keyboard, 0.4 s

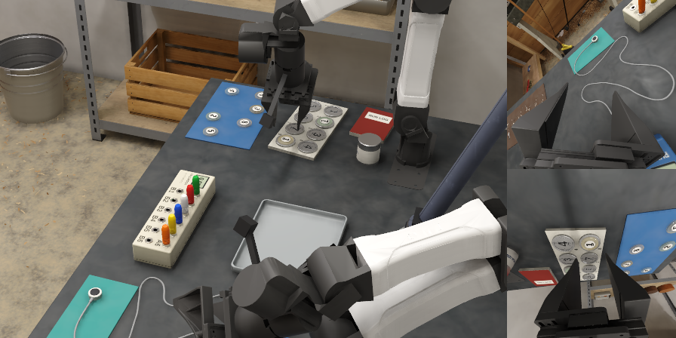R 75 940 1399, 5 94 33, -98 -2 21, 45. L -70 887 851, -75 59 30, 65 61 45, 75. Camera 1816, 1 60 80, 100 -1 0

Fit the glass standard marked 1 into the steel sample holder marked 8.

R> r48 s8 x1
